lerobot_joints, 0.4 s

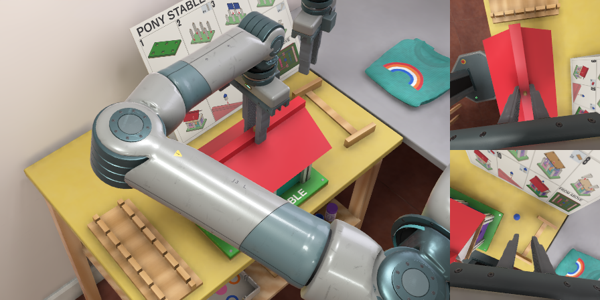R joints 91 43 -85 105 -88 95 -133, 599 -225 913, 0 0 -100, 25 -97 0, 30. L joints 104 23 -97 111 102 -84 -7, 522 39 943, 0 0 -100, 100 -6 0, 22. Torso joints 620. Base. Camera -26 666 1908, 45 -44 -78, -70 -71 0
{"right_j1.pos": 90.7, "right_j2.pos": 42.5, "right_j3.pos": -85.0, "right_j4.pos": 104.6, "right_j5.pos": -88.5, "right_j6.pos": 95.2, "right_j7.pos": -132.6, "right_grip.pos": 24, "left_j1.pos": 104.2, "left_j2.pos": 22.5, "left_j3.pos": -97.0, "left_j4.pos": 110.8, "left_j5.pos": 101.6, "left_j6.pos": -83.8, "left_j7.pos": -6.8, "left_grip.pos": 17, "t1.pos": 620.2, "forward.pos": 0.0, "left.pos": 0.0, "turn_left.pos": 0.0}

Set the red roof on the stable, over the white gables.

{"right_j1.pos": 90.7, "right_j2.pos": 42.5, "right_j3.pos": -85.0, "right_j4.pos": 104.6, "right_j5.pos": -88.5, "right_j6.pos": 95.1, "right_j7.pos": -132.5, "right_grip.pos": 24, "left_j1.pos": 104.2, "left_j2.pos": 22.5, "left_j3.pos": -96.9, "left_j4.pos": 110.3, "left_j5.pos": 101.7, "left_j6.pos": -84.0, "left_j7.pos": -7.2, "left_grip.pos": 0, "t1.pos": 620.3, "forward.pos": 0.0, "left.pos": 0.0, "turn_left.pos": 0.0}
